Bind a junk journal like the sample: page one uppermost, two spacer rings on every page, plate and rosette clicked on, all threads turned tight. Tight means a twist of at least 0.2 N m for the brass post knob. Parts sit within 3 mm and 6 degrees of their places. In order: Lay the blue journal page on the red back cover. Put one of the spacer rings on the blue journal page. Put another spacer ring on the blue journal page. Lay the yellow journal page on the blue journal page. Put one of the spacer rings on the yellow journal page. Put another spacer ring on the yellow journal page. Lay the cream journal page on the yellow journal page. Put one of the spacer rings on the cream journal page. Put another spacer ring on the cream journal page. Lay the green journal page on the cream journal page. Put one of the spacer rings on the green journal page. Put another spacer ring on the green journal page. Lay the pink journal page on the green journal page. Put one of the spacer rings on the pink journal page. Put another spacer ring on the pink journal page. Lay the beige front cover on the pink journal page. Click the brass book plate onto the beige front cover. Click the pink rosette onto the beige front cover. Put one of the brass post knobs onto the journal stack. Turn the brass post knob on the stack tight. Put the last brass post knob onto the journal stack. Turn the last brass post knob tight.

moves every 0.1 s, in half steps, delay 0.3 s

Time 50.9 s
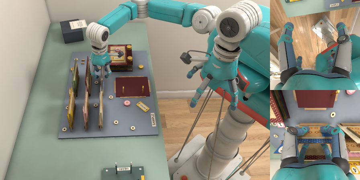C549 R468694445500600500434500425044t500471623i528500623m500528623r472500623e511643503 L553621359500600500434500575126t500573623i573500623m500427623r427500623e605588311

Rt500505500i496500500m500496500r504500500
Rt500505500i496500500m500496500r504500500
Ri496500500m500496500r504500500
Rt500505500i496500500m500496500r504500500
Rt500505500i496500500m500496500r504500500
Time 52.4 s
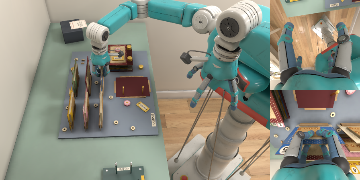C549 R468694445500600500434500425015t500487624i513500623m500515624r484500624e511643503 L553621359500600500434500575126t500573623i573500623m500427623r427500623e605588311

R502494501t500512495i487500492m500484493r516500493
R502474501t500510495r514500493
R502452501
R505448504495506496500
R510458507491514490500
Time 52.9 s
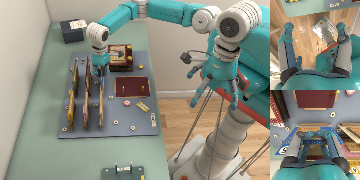C549 R468694445500600500434500425011t500490623i511500622m500514623r486500623e511643503 L553621359500600500434500575126t500573623i573500623m500427623r427500623e605588311

R516478514488522484500
R521494518484526482500
R522502519482528481500
R522504519482528481500
R522504519483528479500
